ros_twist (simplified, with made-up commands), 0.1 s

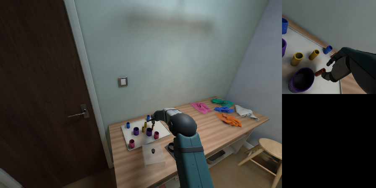R 730 93 863, 3 1 -100, 99 11 3, 14, tips 15 27 124, 16 67 126, 6 44 74. Base. Camera 32 177 1530, 90 4 -44, 4 -100 0

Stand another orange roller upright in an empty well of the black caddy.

twist: {linear: {x: 0.000, y: 0.000, z: -0.021}, angular: {x: 0.00, y: 0.00, z: 0.00}}
gripper: {position: 0.014}
thumb: {thumb_x: 0.000, thumb_y: 0.000, thumb_z: 0.000}
index: {index_x: 0.000, index_y: 0.000, index_z: 0.000}
middle: {middle_x: 0.000, middle_y: 0.000, middle_z: 0.000}
cmd_vel: {linear: {x: 0.000, y: 0.000}, angular: {z: 0.00}}
